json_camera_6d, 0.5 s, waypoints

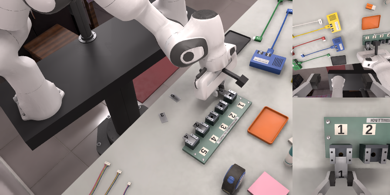R 246 -28 955, 30 73 62, -66 63 -42, 21. L 417 -303 758, 11 63 77, -75 56 -35, 80. Camera 1578, -11 -63 -77
{"right": {"position": [0.246, -0.028, 0.955], "rotation": [0.692, 0.282, -0.665, -0.657, 0.628, -0.417], "gripper": 0.021}, "left": {"position": [0.417, -0.303, 0.758], "rotation": [0.654, 0.536, -0.534, -0.748, 0.565, -0.349], "gripper": 0.080}}

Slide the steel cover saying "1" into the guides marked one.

{"right": {"position": [0.257, -0.021, 0.948], "rotation": [0.694, 0.283, -0.662, -0.654, 0.632, -0.416], "gripper": 0.001}, "left": {"position": [0.417, -0.303, 0.758], "rotation": [0.654, 0.537, -0.533, -0.748, 0.565, -0.349], "gripper": 0.080}}
